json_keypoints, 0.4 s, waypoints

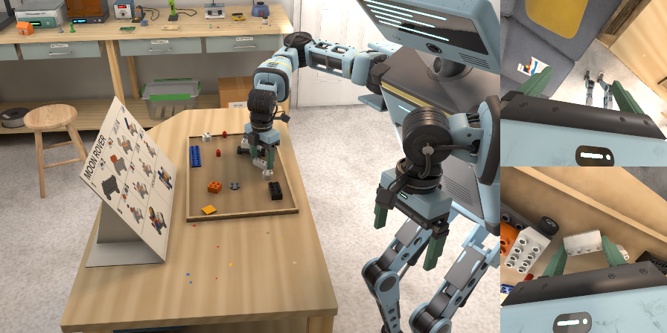R 400 -394 847, 0 0 -100, -25 97 0, 63. L 497 283 1080, 0 0 -100, 0 -100 0, 110. Camera 1013 703 1628, -39 -75 -54, -88 47 -2
{"right": {"points": [399.9, -394.8, 966.8, 410.4, -434.3, 846.7, 389.5, -354.5, 846.9]}, "left": {"points": [497.0, 283.0, 1200.2, 497.2, 218.0, 1080.2, 497.1, 348.0, 1080.1]}}

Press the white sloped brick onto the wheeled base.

{"right": {"points": [395.6, -402.4, 1034.6, 406.0, -436.9, 914.5, 385.8, -367.2, 914.7]}, "left": {"points": [497.1, 282.9, 1200.1, 497.4, 217.8, 1080.2, 497.1, 347.8, 1080.1]}}
